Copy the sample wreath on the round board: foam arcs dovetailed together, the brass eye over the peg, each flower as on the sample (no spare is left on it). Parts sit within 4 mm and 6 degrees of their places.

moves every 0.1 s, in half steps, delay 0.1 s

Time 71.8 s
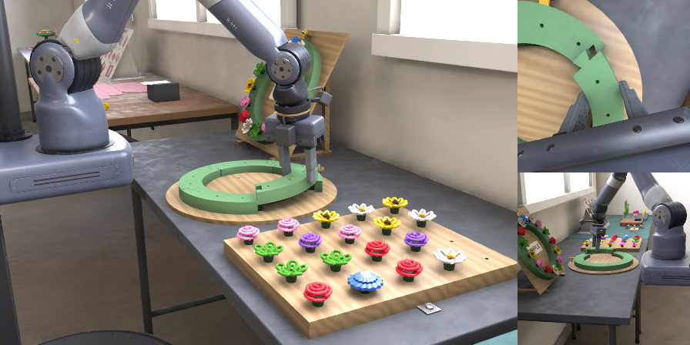C516 R519584524508599509582499443046e462463534

R506506499
R502508498498502502500
R500506498496502503500
R500506500496500503500
R500504500498500502500
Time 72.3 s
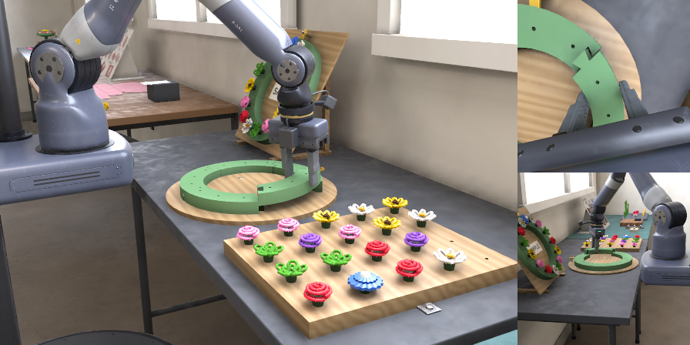C516 R520586524506600507581499441046e463464534

hold
hold
hold
R498498502497500496500
R498494502497500494500
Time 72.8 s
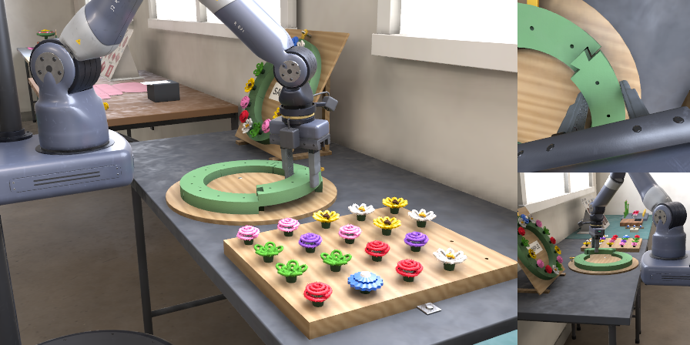C516 R521586524505600507581499442048e464465534

R500496502497502496500
R500502500496502501500
R500506500496502503500
R500506502498502502500
R500506502
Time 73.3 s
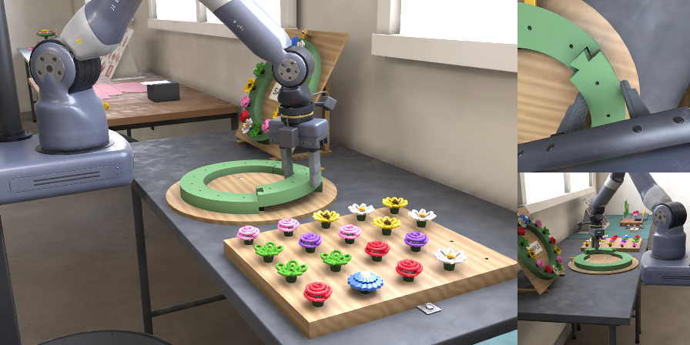C516 R521586524506600503581497441049e464464535

hold
R498504500500500500505
hold
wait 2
R498512500497500505500
R498520500495498509500
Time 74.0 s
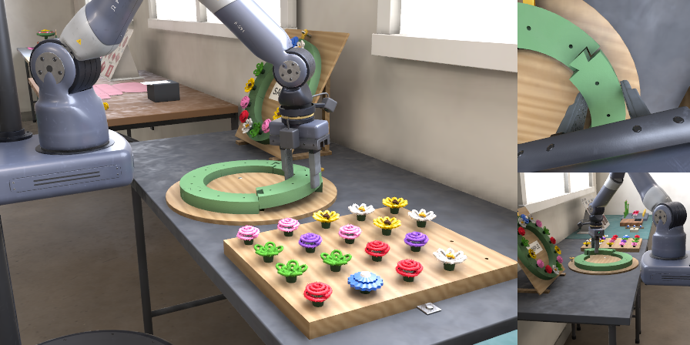C516 R521587524506600503581497442050e464464535

R500526500495498509500
R500528500495498507510
R498524502496498503508
hold
hold
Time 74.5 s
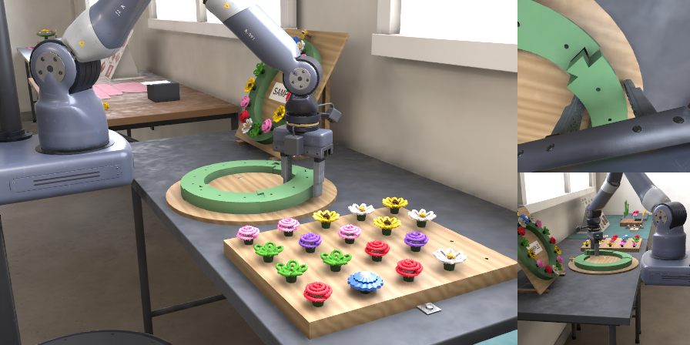C516 R521592524499600500582501443059e468469536

R500498498
hold
hold
hold
R498476500500500500506
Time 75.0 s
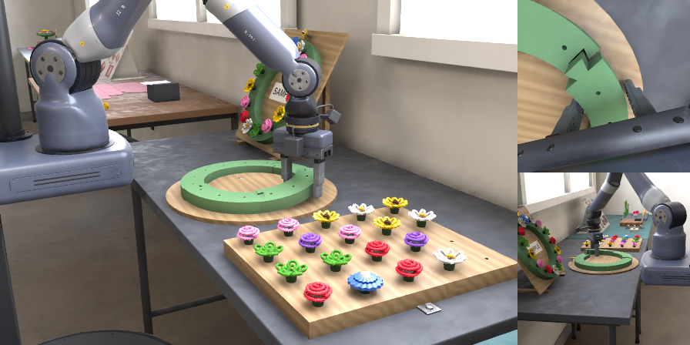C516 R521592523500600500582500443058e468469536

R498452500
R498438500500502500500
R498438500500508500500
R500456500498526500500
R500480498498548500500
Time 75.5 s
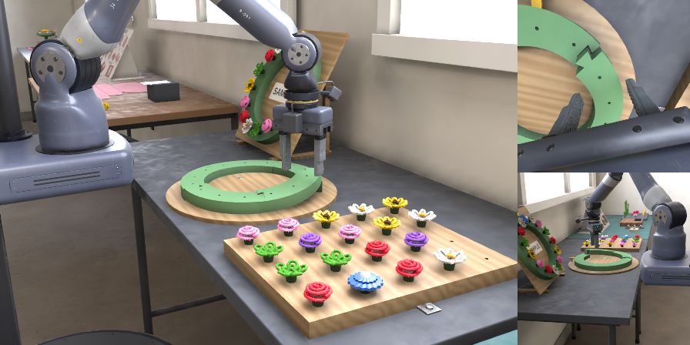C516 R521578523500600499577500436064e461461537

R497494496498568502500
R497498496496580503500
R497500496496586503500
R498500498496586503500
R495498497499586504500
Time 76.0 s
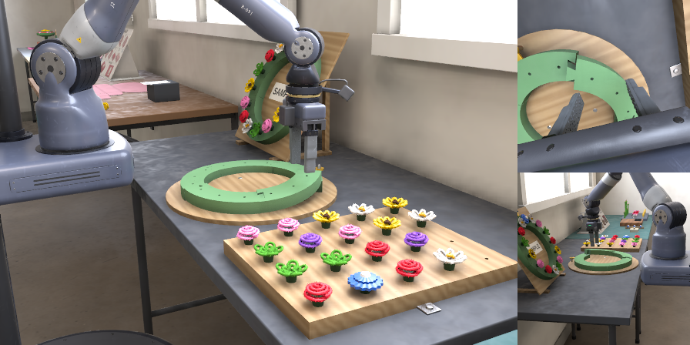C516 R520577523497600497523498403064e462462538

R496498499499586504500
R498500498499586504500
R498500498499586504500
R498500498501588504500
R498498498503588504500
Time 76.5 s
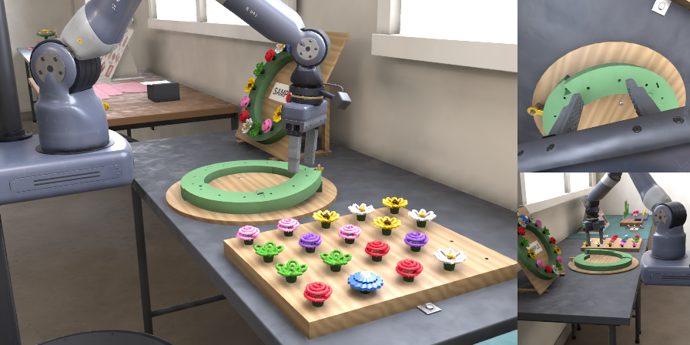C516 R520577522492600501446496416064e463463537

R498498500503588504500
R498498500503586504500
R500498500503586504500
R500498500505586503500
R500500500504586501500
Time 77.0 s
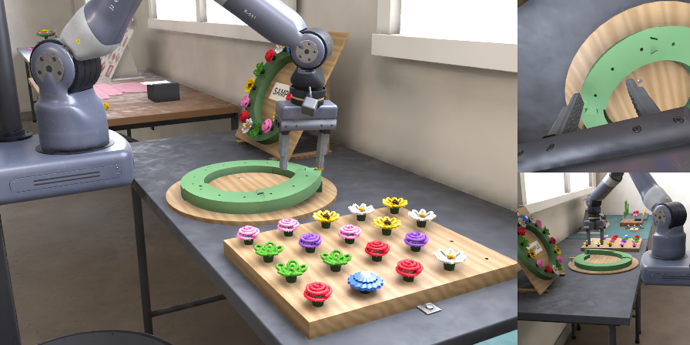C516 R520577522492599510402494482064e463464534

R500500498504584501500
R500498500504572501500
R502498500504560499500
R500502500502544500500
R498506498502528500500
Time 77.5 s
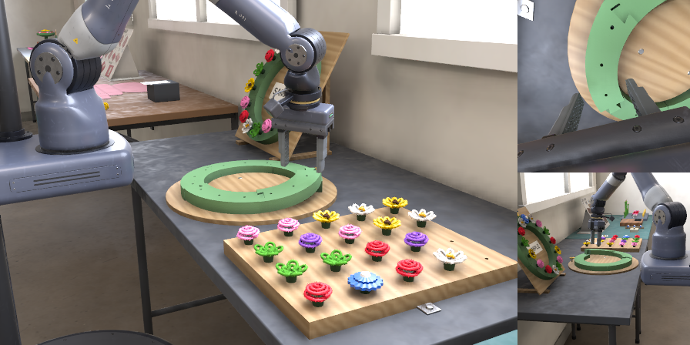C516 R520578522501599516414493550064e461463532

R500504500
R500502500500502500500
hold
hold
R498518502500500500500
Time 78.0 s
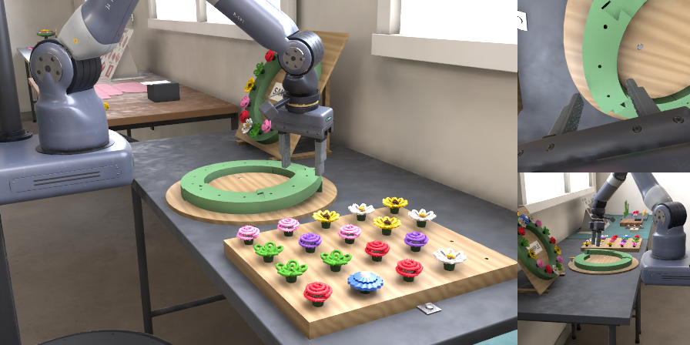C516 R521578522502599517416492554064e461463531

R499538504
R499542506502500500500
R499530506502500500482
R499516504
hold
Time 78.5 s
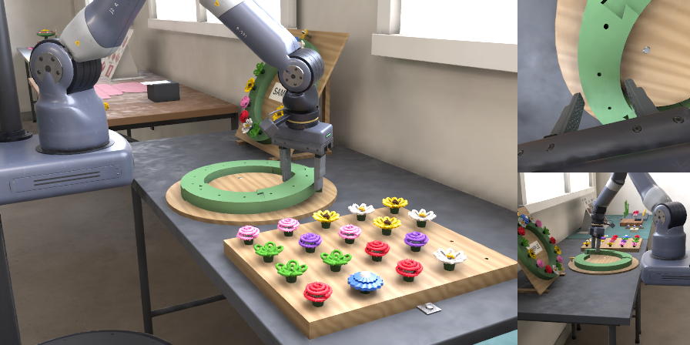C516 R521587523502598517417492555057e465467530

hold
hold
hold
R498500500500500500497
hold
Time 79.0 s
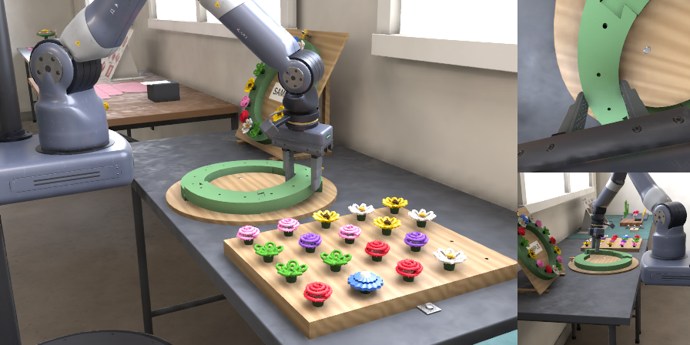C516 R521587523502598517417492554048e465467530

hold
hold
hold
hold
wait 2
R500500502498500500500
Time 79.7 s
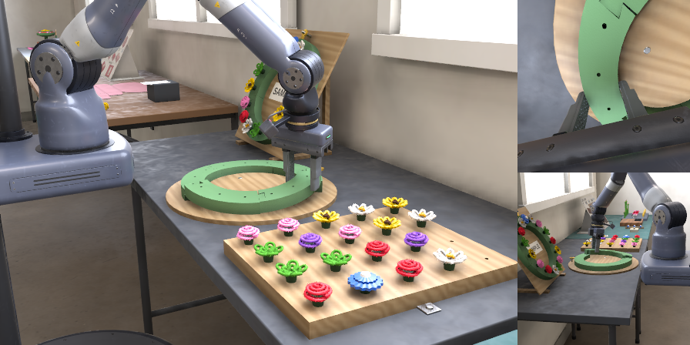C516 R521587523502598517417492554046e465467530

R500502502496502501500
R500504502494502501500
R498504500494500501500
R498506500492500499500
R498508502488500500500
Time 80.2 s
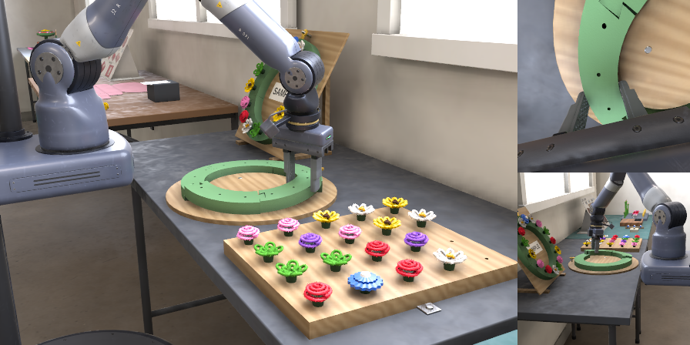C516 R521588523501599513417493555046e466468532

R498510502486500502500
R498510500488500502500
R498508500490500502500
R496506501490500502500
hold
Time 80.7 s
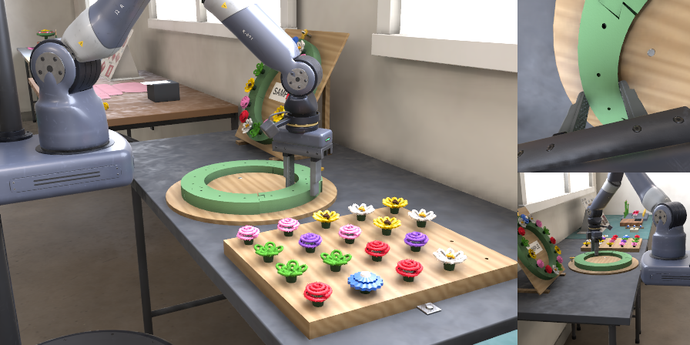C516 R521591524500600503417498556046e467468535

hold
hold
hold
R500500500498500500513
hold
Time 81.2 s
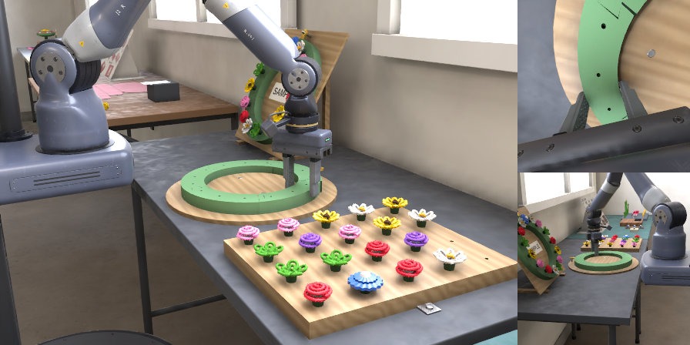C516 R520591524499600500417499556046e468468536

hold
hold
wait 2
R498476500
R498454498500498498497
R499438494500486498500
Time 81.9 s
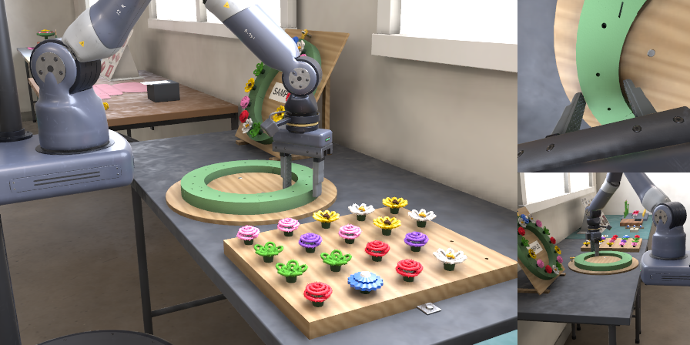C516 R521588524499600500417500556059e465466536

R498440488500470500500
R498460478500448502500
R501484467500428502500
R501498461500418500500
R500500464500414500500
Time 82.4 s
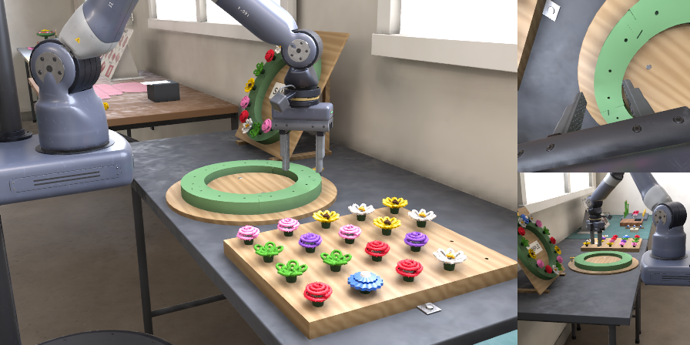C516 R521578518499600500401499514056e461462534

R499498462500414500500
R500498464500414500500
R499500462500414500500
R502500463500414500500
R501498461500414500500
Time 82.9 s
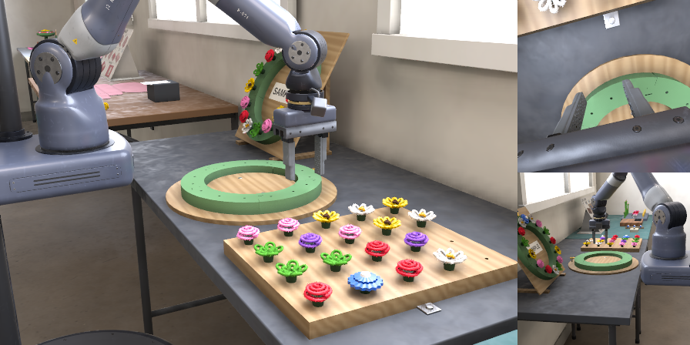C516 R521578509500600500417500445056e462464530

R500498464500414500500
R500500464500414500500
R500500464500412500500
R499498462498412498500
R499498462498414498500
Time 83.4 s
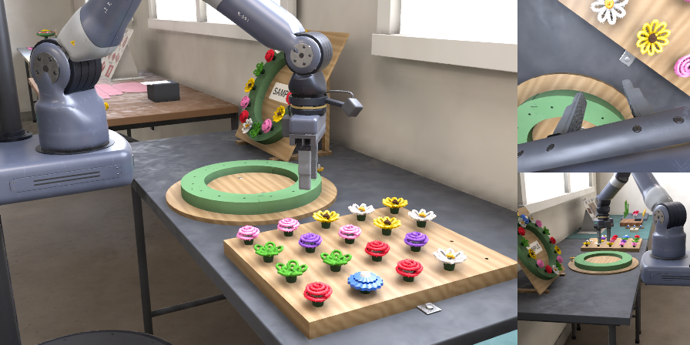C516 R522578499499600500482500402056e462466524

R502498463500416500500
R500500465500418500500
R501500471500428500500
R500498476498440500500
R499498482498460500500
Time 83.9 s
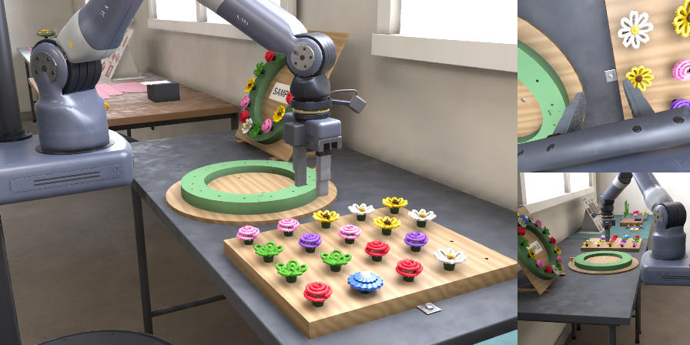C516 R522578489500600500555501417056e462469519

R498498488500474500500
R499500494500486500500
hold
hold
hold
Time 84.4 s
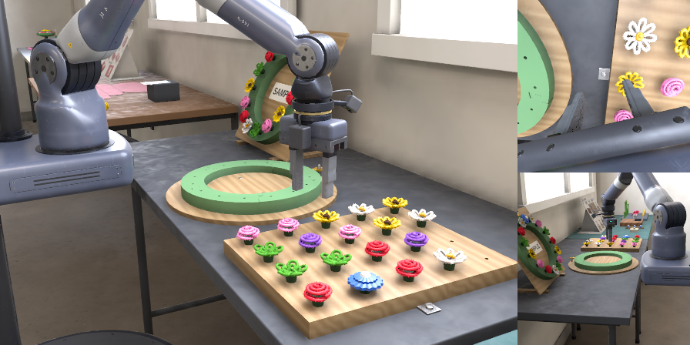C516 R522578486499600500573500431056e462470518

B499497500
B497489500
B494477500
B491464499
B488454499
B485446499
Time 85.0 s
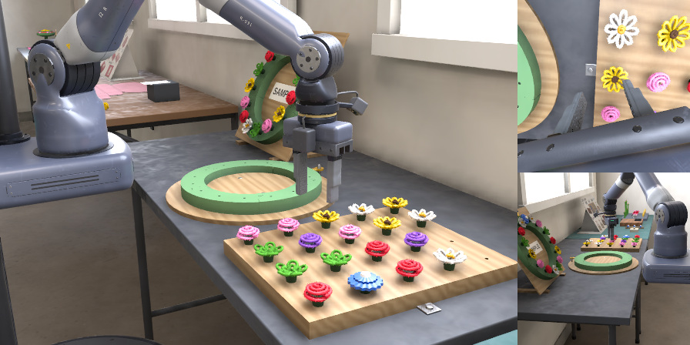C516 R524578477499600500572500431056e464470509

B484442500
B484439500
B484438499
B484440499
B486446499
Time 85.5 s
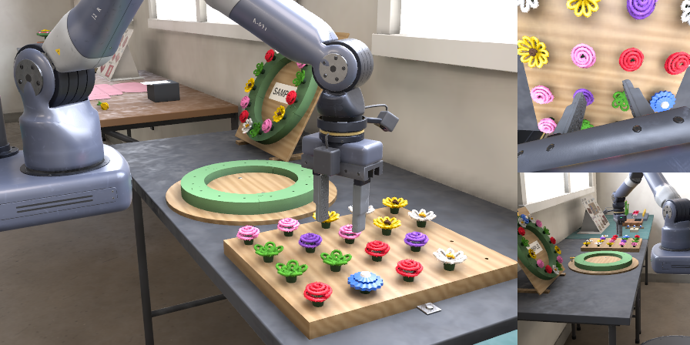C516 R530578444499600500572500431056e470470477

B488454499
B490464499
B493476500
B497488500
hold
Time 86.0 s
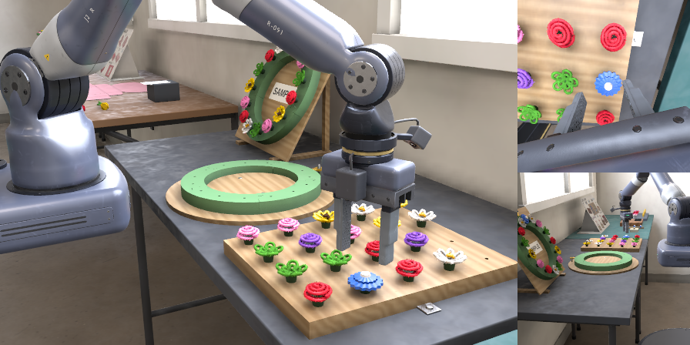C516 R534578420499600500572500431056e474470453

hold
hold
hold
R498498500500490500500
R498496500500478500500
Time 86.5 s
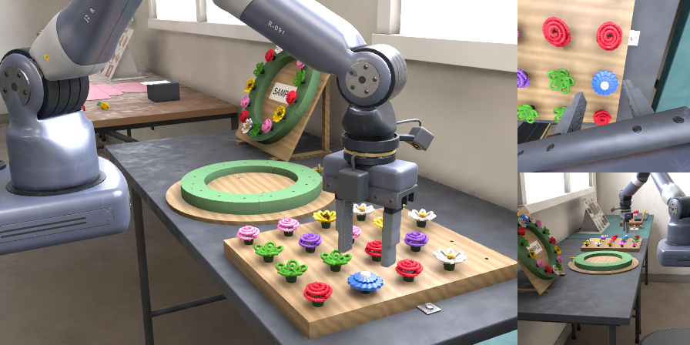C516 R534578420499600500572500431056e474470453

R500500498500470500500
R499504496500468500500
R497510496500476500500
R498510498500486500500
R498508500
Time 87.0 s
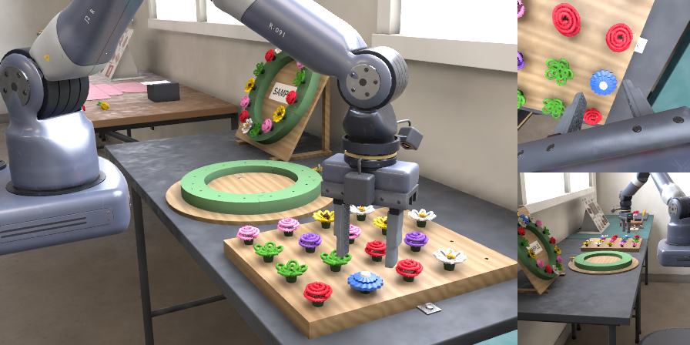C516 R534579420499600500586501449056e475471452

hold
hold
hold
R498516500500500498500
R498532500
R498536500
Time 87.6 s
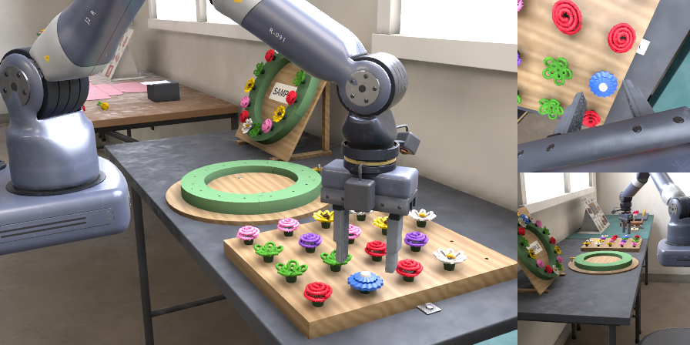C516 R534582420500600500587500452056e475472452

R498528500500500500464
R498518500
R498508500
hold
hold
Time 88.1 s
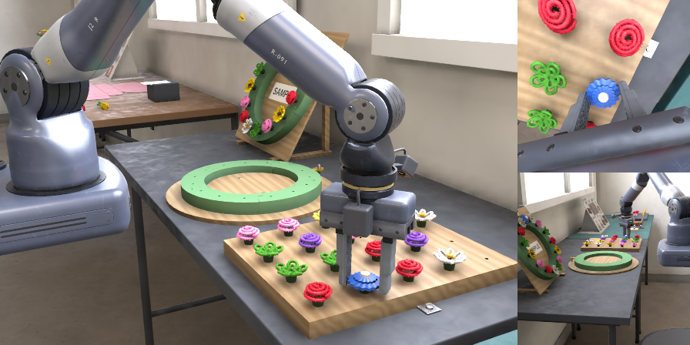C516 R533588419500600500587500452043e478475450

hold
R500496500
R498476500
R499452504
R497430521500500500492
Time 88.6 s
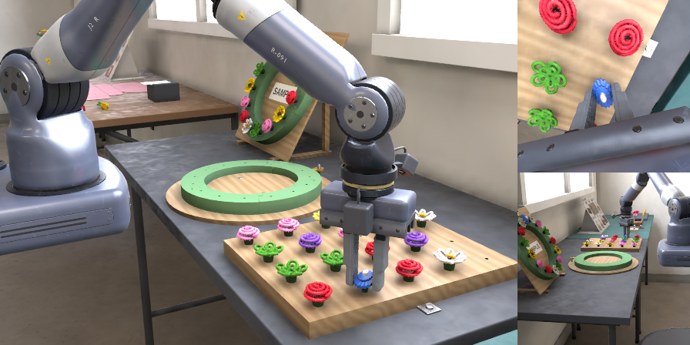C516 R534585419500600500587500451024e476472451

R495422543
R493444576
R494474605500500500505
R492492619
R491496623
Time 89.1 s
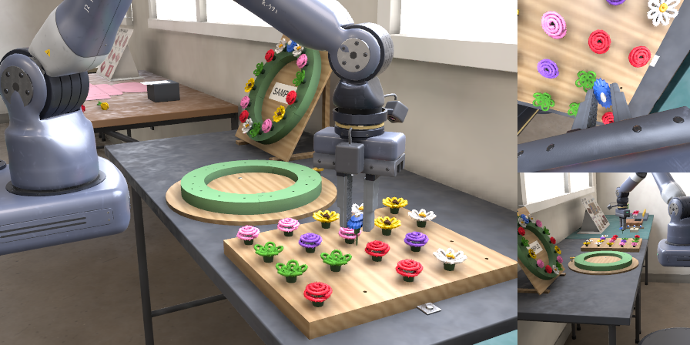C516 R532572435500600500587500451022e471463461

R491498623
R493500625
R493500623
R492498621
R490498621
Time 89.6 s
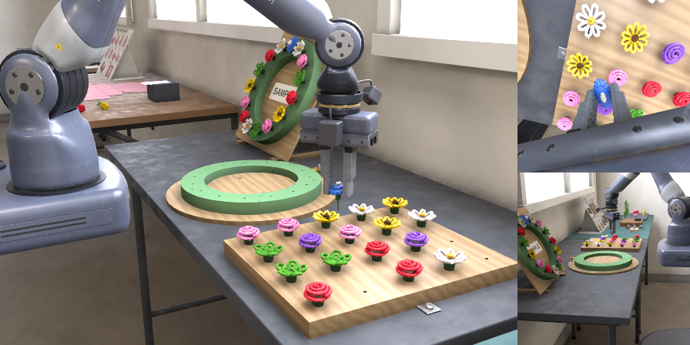C516 R530572471500600499587500451022e468456481

R491500623
R493500623
R493500623
R492500621
R492500621
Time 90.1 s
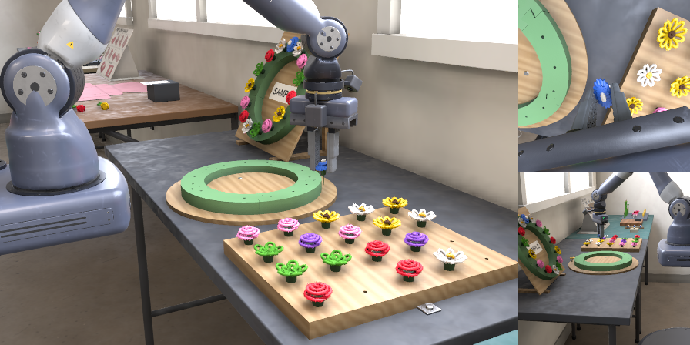C516 R528572501500600499587500451022e467456494

R492498621
R492498621
R492498621
R492500617
R492500605
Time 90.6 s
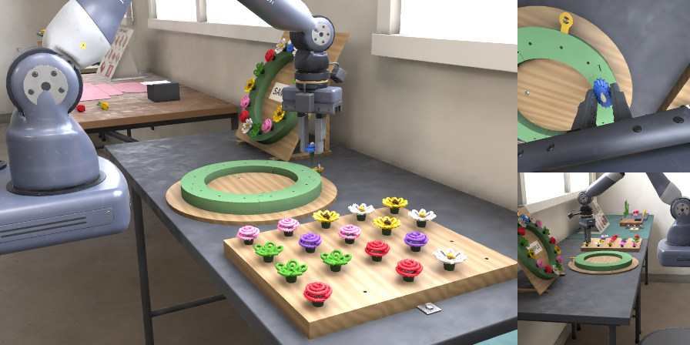C516 R526572534500600499587500451022e467459510

R494500586
R496498562
R497498539
R499498516
R499498504
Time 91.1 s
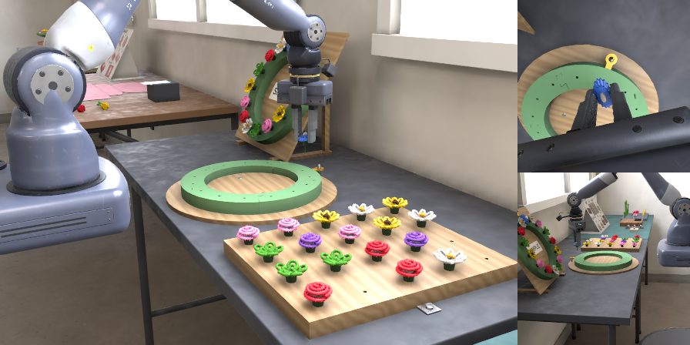C516 R525572556500600499587500451022e467464521

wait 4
R499498496
hold
hold
hold
R494514487
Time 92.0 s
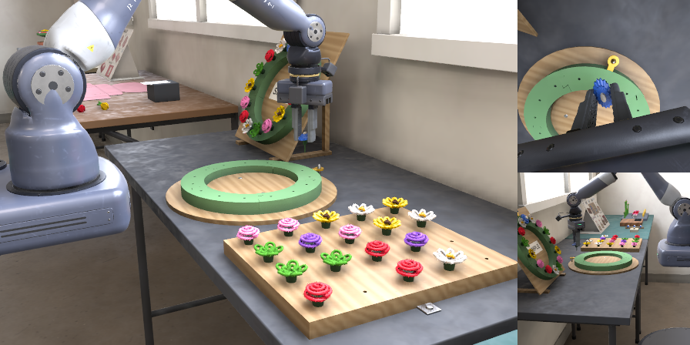C516 R525572556500600499587500451022e467463520

R488530480
R491536483
R497534492
R498530498
R498528498
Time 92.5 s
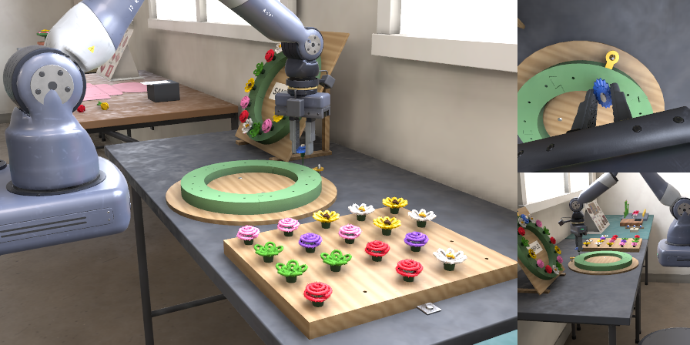C516 R523580553500600499587500451022e470466521

R500526498
R500524498
R500514498
hold
hold
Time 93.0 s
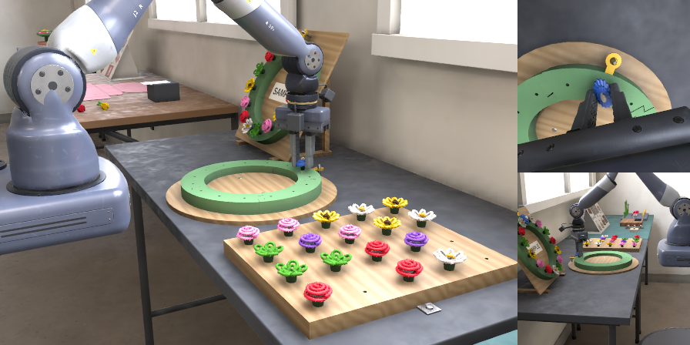C516 R523586553500600499587500451022e472469522

hold
R498498498500500500534
hold
hold
hold
hold
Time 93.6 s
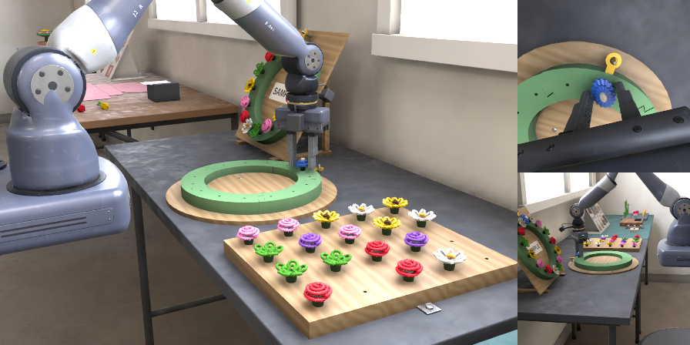C516 R523586553500600499587500452044e471469522

hold
hold
hold
R500488500
R500468500
R503458491
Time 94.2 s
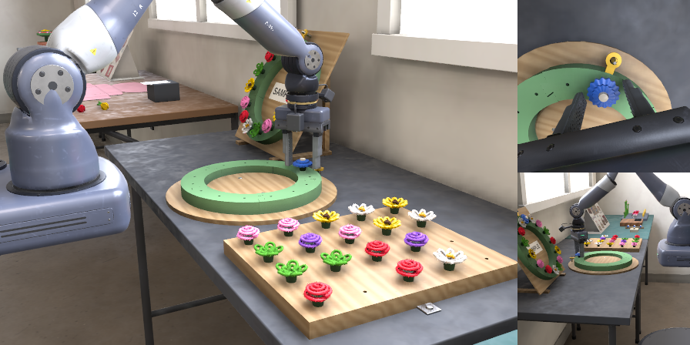C516 R523584553500600499587500451056e470467522

R510464476500498500500
R524476451500496500500
R540488424500496500500
R551496406500496500500
R555498397500494500500
